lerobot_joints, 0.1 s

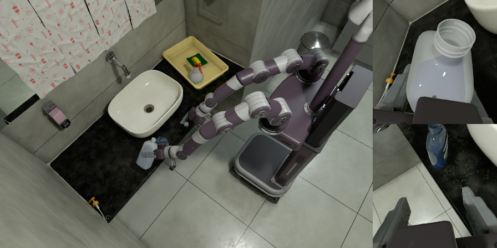R joints -55 71 13 42 37 13 -44, 439 406 139, 27 63 -73, 92 -40 0, 80. L joints 54 48 58 35 -44 -35 -24, 510 654 140, 80 43 -41, 2 -70 -71, 60. Torso joints 716. Camera -66 916 1442, 35 -35 -87, -78 -63 -6
{"right_j1.pos": -54.9, "right_j2.pos": 71.0, "right_j3.pos": 12.8, "right_j4.pos": 42.3, "right_j5.pos": 37.0, "right_j6.pos": 13.4, "right_j7.pos": -44.4, "right_grip.pos": 85, "left_j1.pos": 53.7, "left_j2.pos": 48.5, "left_j3.pos": 58.5, "left_j4.pos": 35.4, "left_j5.pos": -43.7, "left_j6.pos": -34.5, "left_j7.pos": -23.9, "left_grip.pos": 64, "t1.pos": 716.3}

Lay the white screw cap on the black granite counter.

{"right_j1.pos": -55.0, "right_j2.pos": 70.9, "right_j3.pos": 13.0, "right_j4.pos": 42.3, "right_j5.pos": 37.1, "right_j6.pos": 13.3, "right_j7.pos": -44.5, "right_grip.pos": 85, "left_j1.pos": 51.9, "left_j2.pos": 48.3, "left_j3.pos": 63.3, "left_j4.pos": 30.7, "left_j5.pos": -34.9, "left_j6.pos": -36.0, "left_j7.pos": -36.2, "left_grip.pos": 55, "t1.pos": 716.5}
